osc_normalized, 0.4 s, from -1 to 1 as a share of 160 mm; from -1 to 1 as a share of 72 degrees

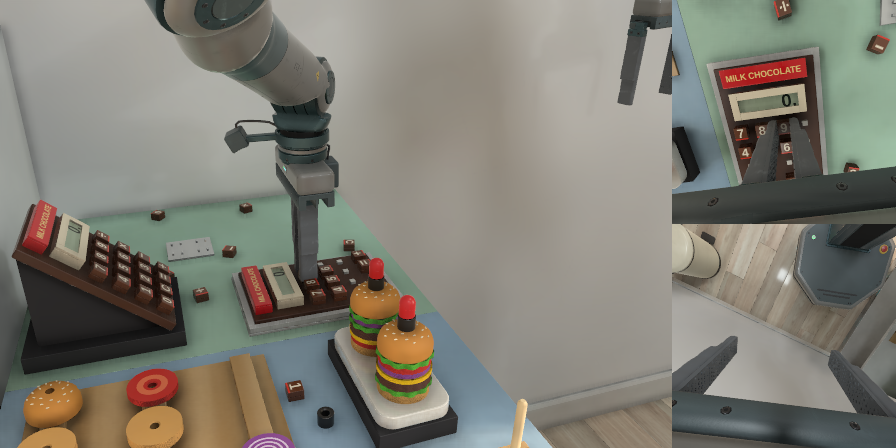R 317 -307 201, 0 0 -100, 0 100 0, 128. L 382 405 37, 1 0 -100, 95 -30 1, 17. Base. Camera -257 807 460, 74 -52 -43, -58 -81 0

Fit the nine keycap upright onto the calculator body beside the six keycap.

[0.000, 0.000, 0.000, 0.000, 0.000, 0.000, -1.00, 0.000, 0.000, 0.000, 0.000, 0.000, 0.000, 0.51, 0.000, 0.000, 0.000]
